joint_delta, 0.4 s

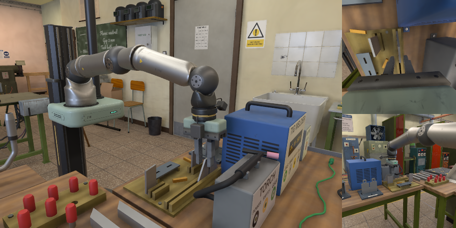R joints 8 76 18 28 -18 73 -90, 789 -51 76, 7 0 -100, 100 0 7, 25. Torso joints 461. Camera 1088 -561 354, -62 75 -24, 77 64 1

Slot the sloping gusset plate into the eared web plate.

R500503500498500499499500
